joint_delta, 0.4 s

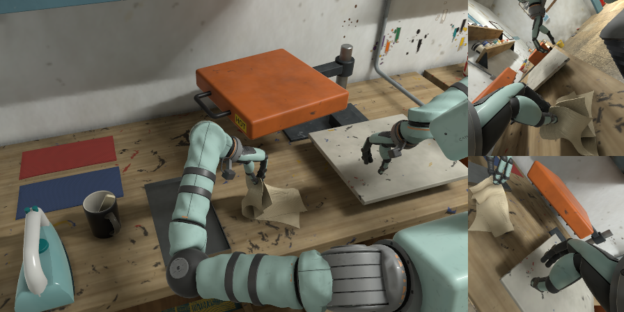R joints 134 54 -97 131 -126 81 -102, 417 -30 153, 0 -1 -100, 98 17 0, 32, tips 13 17 105, 18 61 105, 3 62 105. L joints 49 62 -10 100 138 -102 -9, 498 243 120, 2 -17 -98, -19 97 -18, 0, tips 13 -31 106, 17 -44 106, 3 -42 107. Torso joints 185. Camera -271 556 832, 75 -24 -61, -32 -95 -1

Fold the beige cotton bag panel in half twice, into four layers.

R500500500500500500500499t500500500i500500500m500499500 L488486501368647380343500t500484495i499510497m500508496
